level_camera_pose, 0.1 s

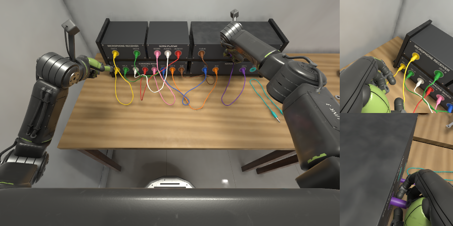R 307 478 636, -13 86 50, 99 17 -3, 6, tips 12 33 104, 18 64 108, 6 45 63, -10 42 56, -22 42 51. L -237 372 435, 52 66 54, 81 -18 -57, 15, tips 17 -26 107, 17 -68 108, 6 -44 74, -10 -40 66, -21 -39 59. Base. Head 0 58. Camera 639, 0 85 52, 100 0 0
R577620409487586550599517497006t500500500i500500500m500500500r500500500l500500500 L441593359552566554581482443015t500500500i500500500m500500500r500500500l500500500 B500500500 E500500

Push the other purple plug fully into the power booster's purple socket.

R577619408487586549599517498016t504493502i499505499m500498508r500499504l500499503 L441593358552566554581482443015t500501500
